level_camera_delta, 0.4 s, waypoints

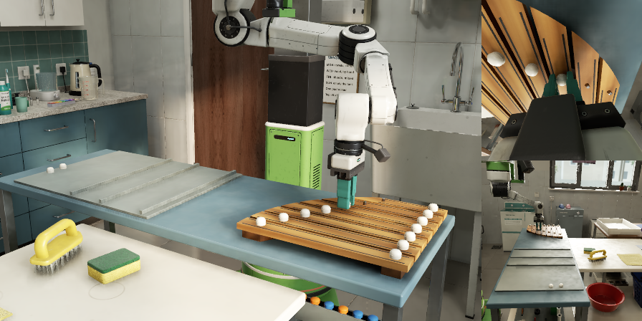R 254 421 1157, 0 100 0, 55 0 84, 21. Base. Camera 470, 0 27 96, 100 0 0

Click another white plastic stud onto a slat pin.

R500506500500500500479 B500500500
